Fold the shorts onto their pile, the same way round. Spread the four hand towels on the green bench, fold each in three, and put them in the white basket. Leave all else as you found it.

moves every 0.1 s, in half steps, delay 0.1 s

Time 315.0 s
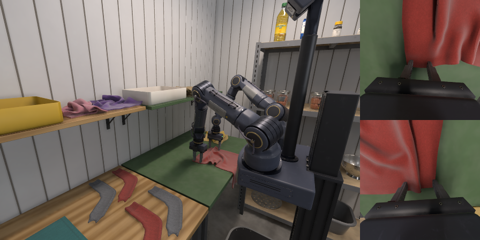C516 R569648556500600500418500558066e603520549 L530648507500600500581500442036e529526460

R501504497 L501504497
L501504497
R501502497
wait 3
R501502497501500502507
R499502498 L498504501
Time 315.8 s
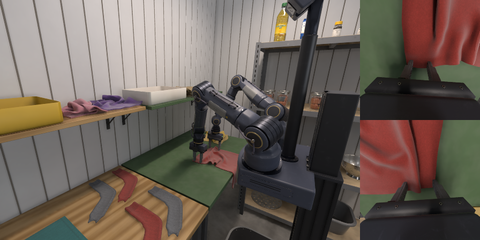C516 R569648556501600500418500558066e603520549 L530648507500600500581500442036e529527460

R496502501500500500515 L491504505
R494504502 L486502509
R494502502500500500508 L484504510
R493500504 L486504509
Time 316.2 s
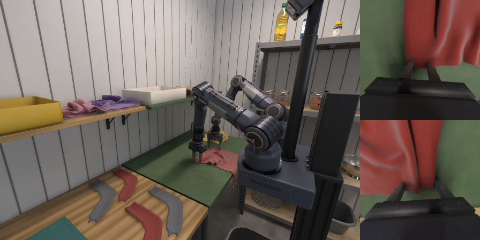C516 R568649557501600500418501558081e603520550 L529648508500600500581500442036e528528460

R493502504501500502507 L485502507
R491502505 L484504508
R492502503503500501507 L484502510
R491502505 L484502510
